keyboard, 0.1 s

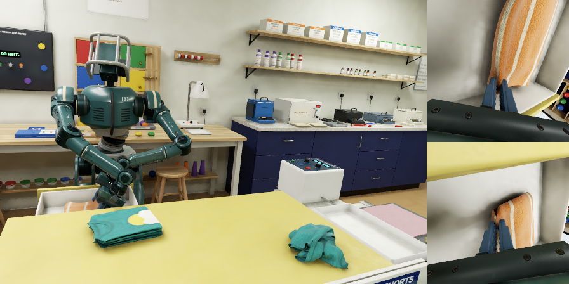R -434 642 1178, -55 82 -15, -74 -56 -36, 7. L -496 642 1333, -52 83 -23, -77 -56 -29, 8. Base. Camera 1368, 2 23 97, 100 -8 0

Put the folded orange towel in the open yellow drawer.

R> d2 f1 w1 x1 L> d2 f2 w1 x3
